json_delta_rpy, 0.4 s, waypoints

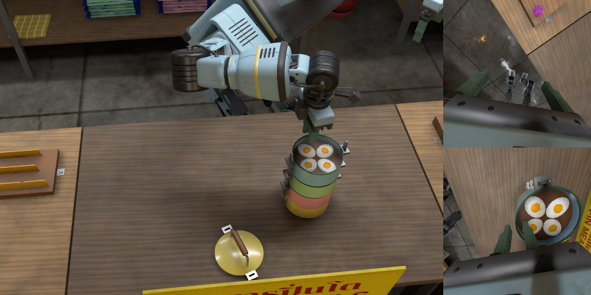R 474 -377 218, 1 0 -100, 84 -55 1, 24. L 505 130 272, 0 0 -100, 0 -100 0, 110. Camera 835 -1084 1151, -42 45 -79, 73 68 0

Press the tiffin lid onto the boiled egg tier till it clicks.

{"right": {"position": {"x": 2.6, "y": -34.1, "z": 52.5}, "rotation": {"roll": 0.0, "pitch": 0.0, "yaw": -6.9}}, "left": {"position": {"x": -0.1, "y": 0.1, "z": 0.0}}}
